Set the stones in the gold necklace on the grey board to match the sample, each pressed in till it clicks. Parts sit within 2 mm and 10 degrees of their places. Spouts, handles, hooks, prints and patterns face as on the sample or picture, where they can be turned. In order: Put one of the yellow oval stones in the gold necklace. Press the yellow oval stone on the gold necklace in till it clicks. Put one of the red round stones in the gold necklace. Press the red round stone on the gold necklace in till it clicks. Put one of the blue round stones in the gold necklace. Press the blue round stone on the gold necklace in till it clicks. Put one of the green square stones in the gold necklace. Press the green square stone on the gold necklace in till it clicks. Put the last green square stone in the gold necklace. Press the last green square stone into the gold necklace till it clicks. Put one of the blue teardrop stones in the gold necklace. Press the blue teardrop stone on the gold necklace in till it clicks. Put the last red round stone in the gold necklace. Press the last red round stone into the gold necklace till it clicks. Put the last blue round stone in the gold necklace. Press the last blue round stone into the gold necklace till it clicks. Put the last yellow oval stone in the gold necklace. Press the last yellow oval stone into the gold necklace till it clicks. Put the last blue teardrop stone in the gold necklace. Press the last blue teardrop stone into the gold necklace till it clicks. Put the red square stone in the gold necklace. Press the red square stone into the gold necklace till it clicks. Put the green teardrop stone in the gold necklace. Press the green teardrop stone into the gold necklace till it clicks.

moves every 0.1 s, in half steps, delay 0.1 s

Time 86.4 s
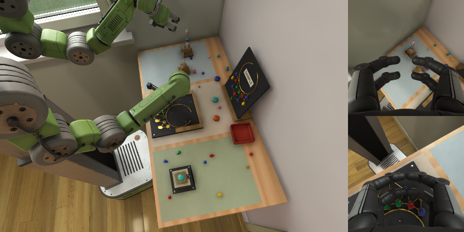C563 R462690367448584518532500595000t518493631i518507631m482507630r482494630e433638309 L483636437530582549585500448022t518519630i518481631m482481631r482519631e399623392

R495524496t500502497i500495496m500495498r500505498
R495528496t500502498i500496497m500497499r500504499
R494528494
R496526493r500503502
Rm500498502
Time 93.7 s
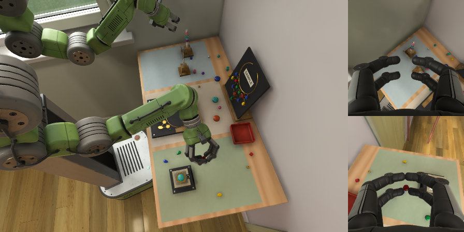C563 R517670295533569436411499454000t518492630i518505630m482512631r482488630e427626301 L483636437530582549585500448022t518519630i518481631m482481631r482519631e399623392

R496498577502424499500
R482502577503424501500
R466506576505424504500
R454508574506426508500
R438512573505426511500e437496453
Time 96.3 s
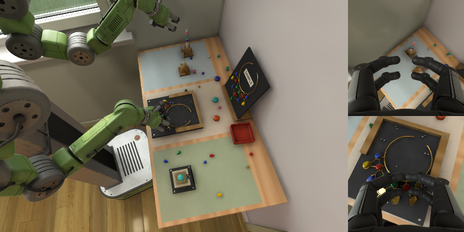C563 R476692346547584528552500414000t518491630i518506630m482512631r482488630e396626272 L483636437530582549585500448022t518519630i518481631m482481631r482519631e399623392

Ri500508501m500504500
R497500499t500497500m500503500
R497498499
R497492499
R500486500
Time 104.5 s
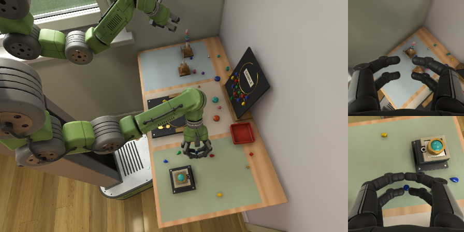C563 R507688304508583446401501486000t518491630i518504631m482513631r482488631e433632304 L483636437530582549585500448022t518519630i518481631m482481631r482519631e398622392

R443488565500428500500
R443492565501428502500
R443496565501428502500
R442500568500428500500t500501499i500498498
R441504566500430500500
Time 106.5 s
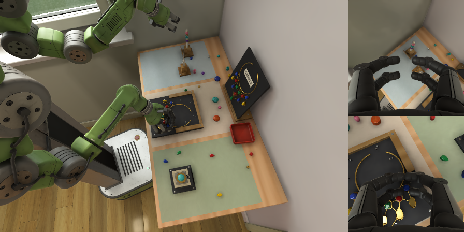C563 R481692338554583486475500403000t518491630i518504630m482513631r482489631e409631280 L483636437530582549585500448022t518519630i518481631m482481631r482519631e398621392

R497502499t500493501i500511501m500502500r500496500
Rt500495500m500503500
Rt500498500
R499496498i500502500
R499490498
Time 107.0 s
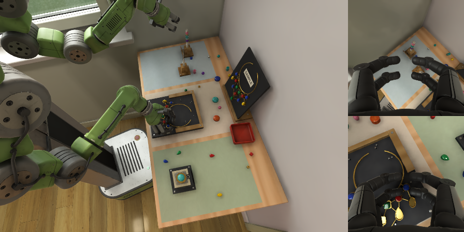C563 R481693338554583486475500403014t518485630i518515631m482515630r482485630e409631280 L483636437530582549585500448022t518519630i518481631m482481631r482519631e398621392

R497486499
R498486501
R498490501
hold
hold
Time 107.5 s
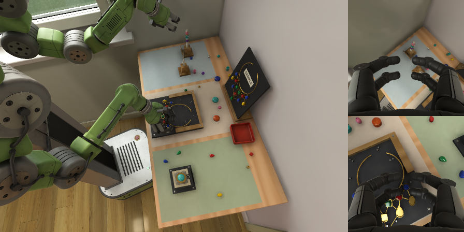C563 R481690338554583486475500403015t518485630i518515631m482515630r482485631e408631280 L483636437530582549585500448022t518519630i518481631m482481631r482519631e398621392

R500498500t500501500i500499500r500501500
R508498497t500505500i500495500m500495500r500505500
R516498494
R511498495t500504500i500495500m500495500r500505500
R503500498t500503500i500494500m500495500r500505500
R499504498t500503500i500495500m500495500r500505500
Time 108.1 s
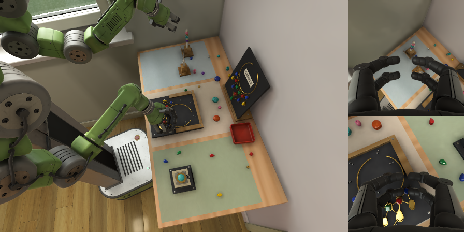C563 R483690337553583486475500403005t518490630i518511631m482511630r482489631e408631281 L483636437530582549585500448022t518519630i518481631m482481631r482519631e398621392

R497510499t500503500i500494500m500495500r500505500
R496512498t500504500m500496500r500504500
R497518495t500499500i500499499m500499500r500501500
R497526495t500502499i500496497m500497499r500503499
R497530495t500502498i500495497m500496499r500504499
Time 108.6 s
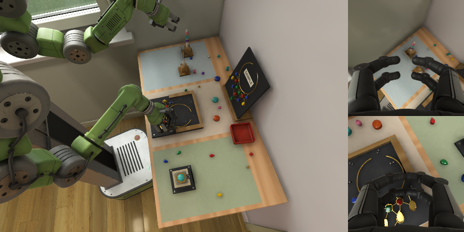C563 R483691337554583487476501403000t518493631i518506632m482507630r482494630e408631281 L483636437530582549585500448022t518519630i518481631m482481631r482519631e398620392

R496528493498500501500t500505497i500492495m500493498r500506498
R494528492t500502499i500496498m500496501r500503501
Rr500502501
Rm500497502
Ri500497498r500501502
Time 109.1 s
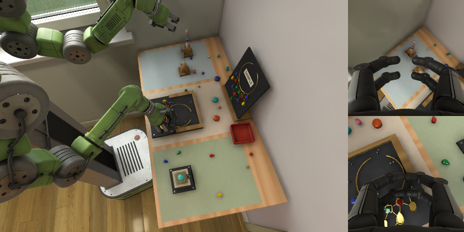C563 R484691338554583488476501403000t518493631i518505631m482507627r482495627e408631281 L483636437530582549585500448022t518519630i518481631m482481631r482519631e398621392

Rt500501499
R493524493m500498502r500501502
R493510493i500497498
R496494493r500500502
R510482493t500498499i500501499m500503502r500497502
R530474494t500493501i500509500m500508502r500491502
R557474491501502497500t500490501i500513500m500512501r500488501
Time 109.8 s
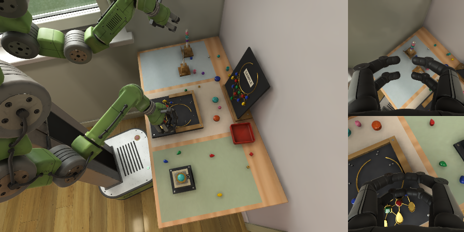C563 R485689337553584487476500403000t518491630i518506630m482508629r482493630e408631281 L483636437530582549585500448022t518519630i518481631m482481631r482519631e398621392

R579480485499504498500
R595484477499504498500
R599488468499504498500t500499499m500502500
R596490457499506498500
R592492448500506500500
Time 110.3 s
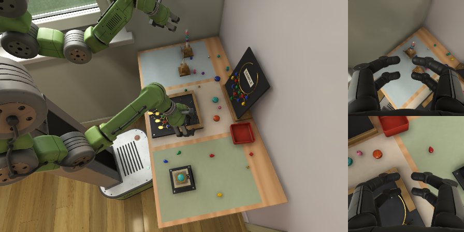C563 R508685331553583485473500404020t518482631i518518631m482519631r482482631e412632292 L483636437530582549585500448022t518519630i518481631m482481631r482519631e398620392

R586494435502506499500m500499500
R578496426501506497500r500501500
R565498418499506498500
R556500412499506498500
R545502402499506498500
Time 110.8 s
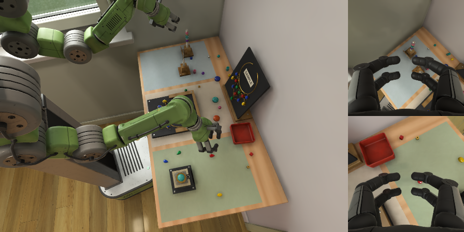C563 R529684312552583482467500405020t518482630i518518631m482518630r482482631e422633299 L483636437530582549585500448022t518519630i518481631m482481631r482519631e398620392

R533502398499506498500
R521504395499506498500
R511506394499506498500
R498508393499506498500
R490508396
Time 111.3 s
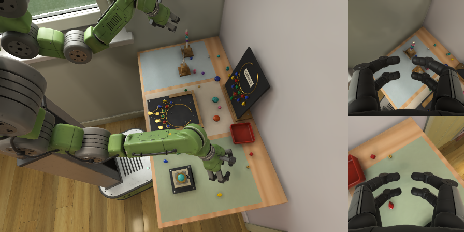C563 R536685285552583479463500407020t518482630i518518631m482518630r482482631e426633297 L483636437530582549585500448022t518519630i518481631m482481631r482519631e398621392

R485512409499504498500
R483514427
R485514450
R489514469498502501500
R494508487
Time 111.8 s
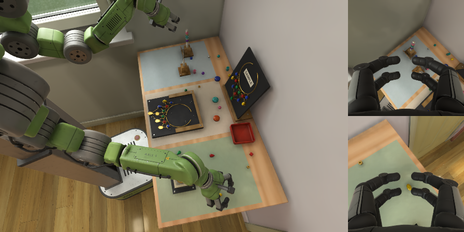C563 R533689265552583478461501408020t518482630i518518631m482518630r482482631e425634296 L483636437530582549585500448022t518519630i518481631m482481631r482519631e398620392

hold
hold
hold
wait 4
R497510499
R499522498500502500500
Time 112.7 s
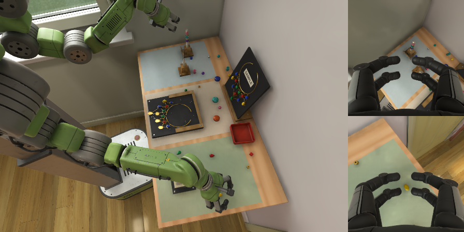C563 R532690264552583477460500408020t518482630i518518631m482518630r482482631e425634296 L483636437530582549585500448022t518519630i518481631m482481631r482519631e398620392

R499526498
R497520499t500502500i500497500m500497500r500503500
R497516499t500505500i500495500m500495500r500505500
R498512501r500505500
Rt500504500i500495500m500495500r500505500
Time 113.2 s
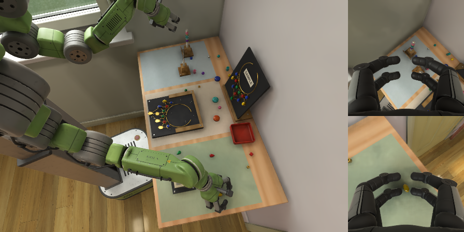C563 R532696264551583477459500409016t518484630i518516631m482516630r482484631e426636295 L484636437530582549585500448022t518519630i518481631m482481631r482519631e398620392

R498500501t500503500i500495500m500495500r500505500
R497500499t500503500i500495500m500495500r500505500
Rt500503500i500495500m500495500r500505500
Rt500504500i500495500m500500499r500500499
Rt500504500i500495500m500500499r500500499
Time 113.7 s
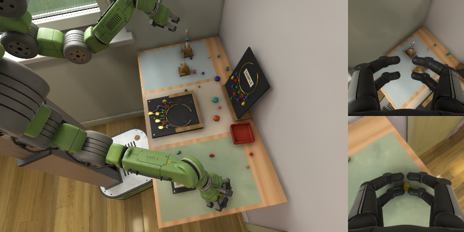C563 R532696264551583477459500409003t518490630i518509631m482511631r482489631e426636295 L483636437530582549585500448022t518519630i518481631m482481631r482519631e398620392

Rt500504500
Rt500504500
Rt500501498i500497497m500496498r500504498
Rt500500498
R498496501t500501498i500495497m500495498r500505498
R503486512
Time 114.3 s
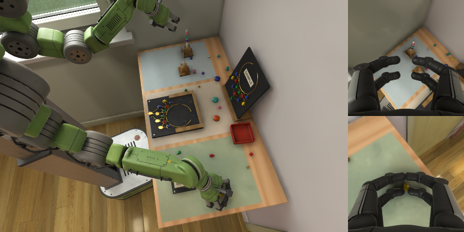C563 R532696264551583477459500409000t518492630i518505630m482511630r482489630e426636295 L483636437530582549585500448022t518519630i518481631m482481631r482519631e398621392

R510474529
R519470557501498497500r500505498
R526472581500496500500
R527474598500496500500
R524476604500494500500
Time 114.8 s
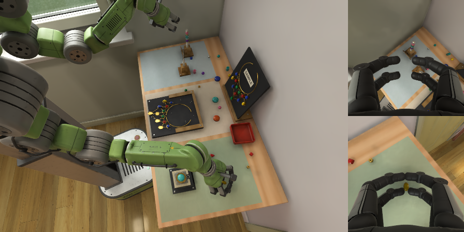C563 R537690278552583478461500408000t518492630i518505630m482511631r482489631e427635296 L483636437530582549585500448022t518519630i518481631m482481631r482519631e398621392

R515482608502494499500
R508482608502494499500i500497498
R498486608502494499500
R488486607500492500500t500501499
R474488604500492500500
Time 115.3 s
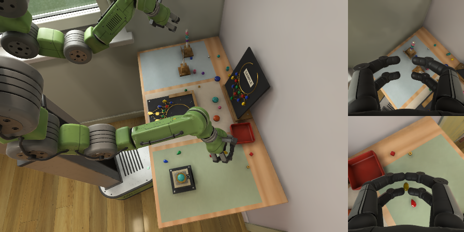C563 R540686306553582480465500406000t518492630i518505630m482511631r482489631e431634300 L483636437530582549585500448022t518519630i518481631m482481631r482519631e398621392

R460488602503492501500
R444492593503490501500i500498499
R429494581500490500500
R415496567500490500500
R404498555501492502500
